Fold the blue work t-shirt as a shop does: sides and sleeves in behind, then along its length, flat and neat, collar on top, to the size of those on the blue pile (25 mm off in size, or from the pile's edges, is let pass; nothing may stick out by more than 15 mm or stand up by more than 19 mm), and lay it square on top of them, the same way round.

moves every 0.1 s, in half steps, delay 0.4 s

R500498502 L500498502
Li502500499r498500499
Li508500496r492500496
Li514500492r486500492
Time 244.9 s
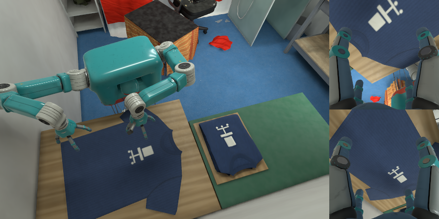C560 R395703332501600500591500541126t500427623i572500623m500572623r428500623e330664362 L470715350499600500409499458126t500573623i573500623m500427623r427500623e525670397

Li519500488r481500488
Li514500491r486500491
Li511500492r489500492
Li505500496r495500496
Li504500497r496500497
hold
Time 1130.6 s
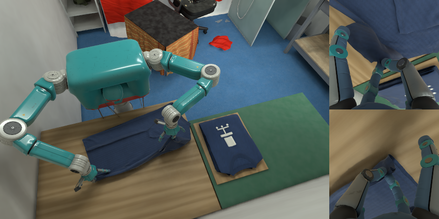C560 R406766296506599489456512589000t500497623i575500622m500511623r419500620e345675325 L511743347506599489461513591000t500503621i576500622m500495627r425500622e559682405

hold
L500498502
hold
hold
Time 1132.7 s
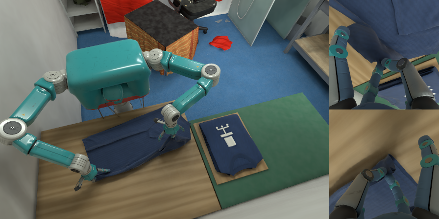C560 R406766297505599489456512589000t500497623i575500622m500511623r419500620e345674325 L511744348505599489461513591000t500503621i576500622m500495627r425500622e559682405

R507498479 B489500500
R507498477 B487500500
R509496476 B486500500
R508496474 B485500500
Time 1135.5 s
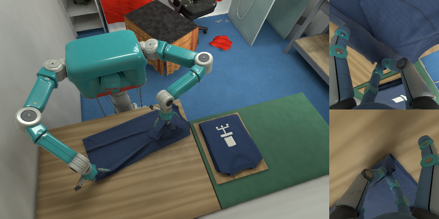C560 R406766297505599489456512589000t500497623i575500622m500511623r419500620e350683343 L504744369505599489461513591000t500503621i576500622m500495627r425500622e552682426

R489502520496500499500 L481520521496498499500
R489502520 L481520521496498499500
R489504518498500498500 L485520522496498499500
R489504518498500498500 L487522524496498499500
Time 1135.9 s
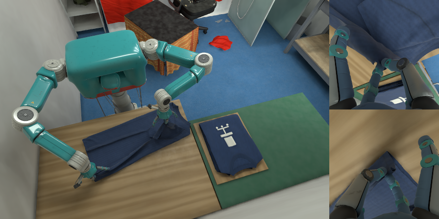C560 R404766300506599487456514589000t500497623i575500622m500511623r418500620e347682343 L502747372507599486460515590000t500503621i576500622m500494627r425500622e552683426

R489504518496500499500 L489524524
R491504518496500499500 L489524522498500500500
R491506518498500498500 L491524522498500498500
R491508518498500498500 L491524522496498499500
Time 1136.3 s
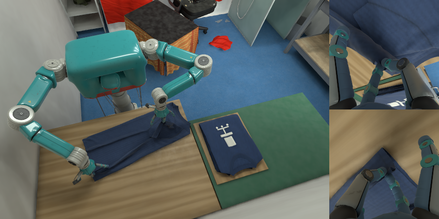C560 R402768303507599485456517588000t500497623i575500622m500511623r418500620e343680344 L498752376508598484458518589000t500503621i576500622m500494627r425500622e552686425

R490510516498500498500 L491524520
R492510515498500498500 L493524519
R492508513498500498500 L494522517
R493506509 L496516513498498498500
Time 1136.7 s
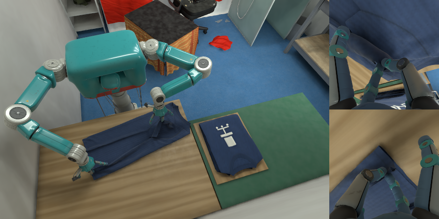C560 R400770307509598482457520588000t500497623i575500622m500511623r418500620e339679344 L496759381509598481458521588000t500503621i576500622m500494627r425500622e553691426

R495504507498500500500 L497510509
R497502505 L499506506
hold
hold
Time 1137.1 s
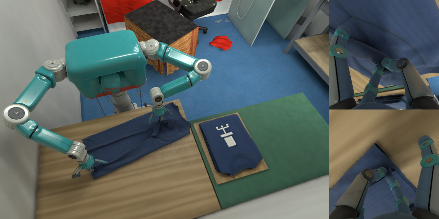C560 R398772309510598481457522588000t500497623i575500622m500511623r418500620e338679345 L495764384509598481457522588000t500503621i576500622m500494627r425500622e553694426

hold
hold
hold
hold
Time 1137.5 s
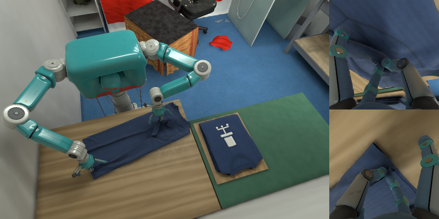C560 R398773310510597480457522587000t500497623i575500622m500511623r418500619e337679345 L495765385510597480457522587000t500503621i576500622m500494627r425500622e553696426

hold
hold
hold
hold
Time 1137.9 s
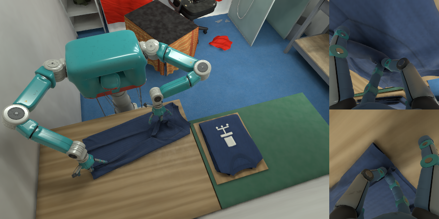C560 R398773310509597480457522587000t500497623i575500622m500511623r418500619e337679345 L495765385510597480457522587000t500503621i576500622m500494627r425500622e553696426

hold
hold
hold
hold
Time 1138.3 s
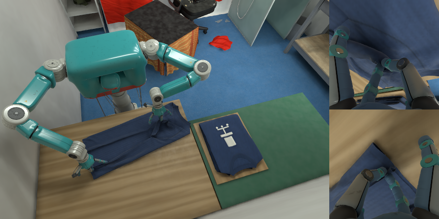C560 R398773310509597480457522587000t500497623i575500622m500511623r418500619e337679345 L495765385510597480457522587000t500503621i576500622m500494627r425500622e553696426

hold
hold
hold
hold
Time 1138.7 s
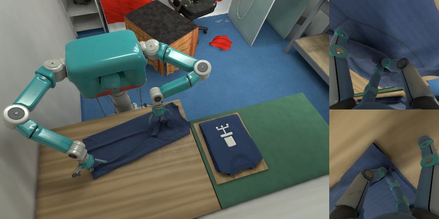C560 R398773310510597480457522587000t500497623i575500622m500511623r418500619e337679345 L495765385510597480457522587000t500503621i576500622m500494627r425500622e553696426

hold
hold
hold
hold
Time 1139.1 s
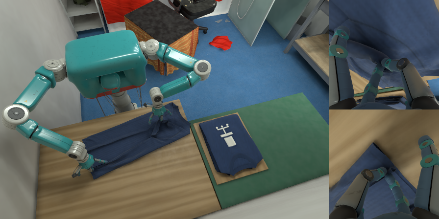C560 R398773310510597480457522587000t500497623i575500622m500511623r417500619e337679345 L495765385510597480457522587000t500503621i576500622m500494627r425500622e553696426

hold
hold
hold
hold
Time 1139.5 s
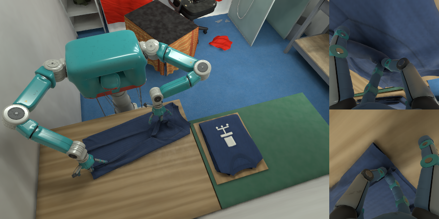C560 R398773310510597480457522587000t500497623i575500622m500511623r417500619e337679345 L495765385510597480457522587000t500503621i576500622m500494627r425500622e553696426

hold
hold
hold
hold
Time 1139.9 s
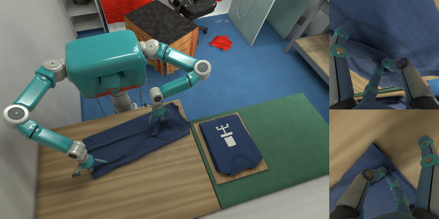C560 R398773310510597480457522587000t500497623i575500622m500511623r417500619e337679345 L495765385510597480457522587000t500503621i576500622m500494627r425500622e553696426

hold
hold
hold
hold
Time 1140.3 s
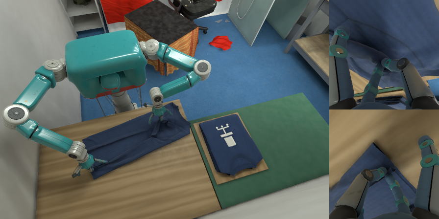C560 R398773310510597480457522587000t500497623i575500622m500511623r417500619e337679345 L495765385510597480457522587000t500503621i576500622m500494627r425500622e553696426

hold
hold
hold
hold
hold
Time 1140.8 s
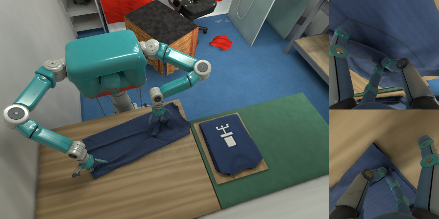C560 R398773310510597480457522587000t500497623i575500622m500511623r417500619e337679345 L495765385510597480457522587000t500503621i576500622m500494627r425500622e553696426

hold
hold
hold
hold
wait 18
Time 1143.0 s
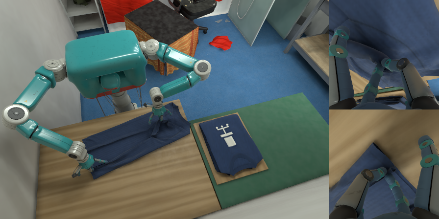C560 R398773310510597480457522587000t500497623i575500622m500511623r417500619e337679345 L495765385510597480457522587000t500503621i576500622m500494627r425500622e553696426

hold
hold
hold
hold
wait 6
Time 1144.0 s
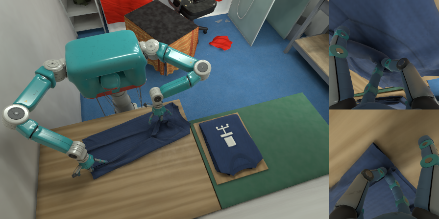C560 R398773310510597480457522587000t500497623i575500622m500511623r417500619e337679345 L495765385510597480457522587000t500503621i576500622m500494627r425500622e553696426

hold
hold
hold
hold
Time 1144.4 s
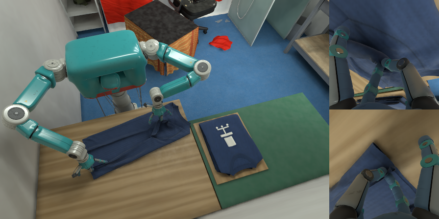C560 R398773310510597480457522587000t500497623i575500622m500511623r417500619e337679345 L495765385510597480457522587000t500503621i576500622m500494627r425500622e553696426

R500498502 L498502502
R500500502498500498500 L497506505
R499502504 L497510507498500500500
R497504505498500498500 L495514509
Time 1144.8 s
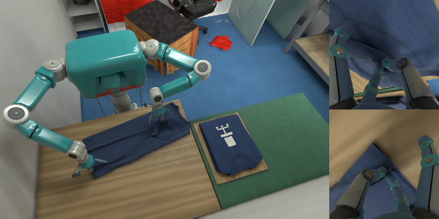C560 R398773310510597480457522587000t500497623i575500622m500511623r417500619e337679345 L495765385510597480457522587000t500503621i576500622m500494627r425500622e553696426

R497504505 L496516511498500498500
R499504504498500498500 L496516511496500499500
R499504504 L495516509
R497504505498500498500 L495516509
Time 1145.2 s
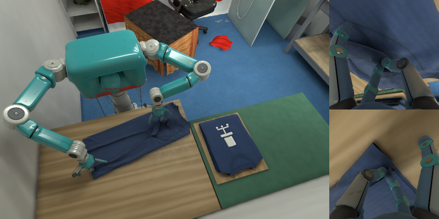C560 R398773310510597479457524587000t500497623i575500622m500511623r417500619e337680345 L494767386510597479457523587000t500503621i576500622m500494627r425500622e553697426

L495512507498500498500
R498500502 L497506505
L499502504
hold
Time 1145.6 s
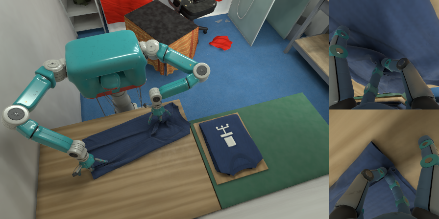C560 R397775311511597478457525587000t500497623i575500622m500511623r417500619e336680345 L493772387511597478457525587000t500503621i576500622m500494627r425500622e552700426

R500498502
hold
hold
hold
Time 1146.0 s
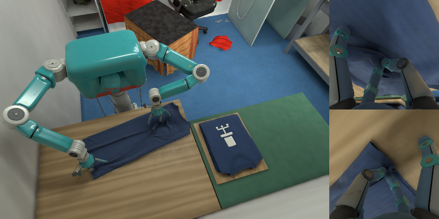C560 R397776311512597477458526587000t500497623i575500622m500511623r417500619e336681345 L493774388511597477457526587000t500503621i576500622m500494627r425500622e552702426

R498496502t500529472m500460460 Lt500474477m500547448r499500500
R499496504t500519483i505500498m500469474r496500497 L498496502502500502500t500483486i505500498m500536466r494500497
R499496504502500502500t500496496i512500494m500493493r493500495 L499496504t500505498i512500494m500511487r488500494
R497496505505500503500t500479500i516500491m500514500r488500491 L499496504504500501500t500522502i516500491m500482496r482500488
